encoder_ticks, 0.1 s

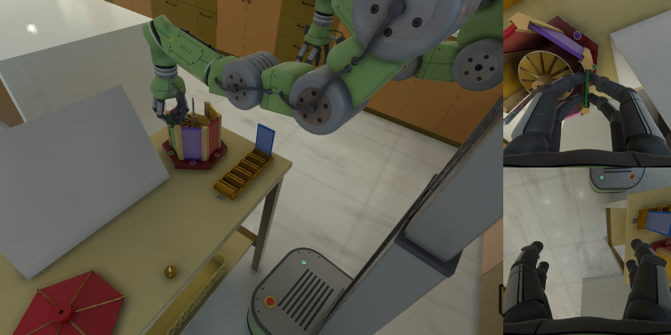R joints 10 -35 94 56 114 155 14, 433 -259 1064, 0 0 -100, 0 100 0, 126, tips 18 -74 147, 18 74 147, -18 74 147, -18 -74 147. L joints 0 23 41 31 39 -118 -64, 619 194 954, -1 0 -100, 24 97 0, 0, tips 18 8 147, 18 -8 147, -18 -9 146, -18 7 147. Torso joints 825. Base. Camera -18 605 1480, 43 -58 -69, -74 -67 10
2161,1646,3121,2690,3345,3810,2208,126,18,-74,147,18,74,147,-18,74,147,-18,-74,147,2043,2307,2516,2405,2497,710,1320,0,18,8,147,18,-8,147,-18,-9,146,-18,7,147,825,0,0,2048

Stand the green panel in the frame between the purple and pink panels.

2161,1647,3120,2689,3345,3810,2208,126,18,-74,147,18,74,147,-18,74,147,-18,-74,147,2044,2309,2513,2403,2495,713,1319,3,18,9,146,18,-9,147,-18,-10,146,-18,9,146,825,0,0,2048
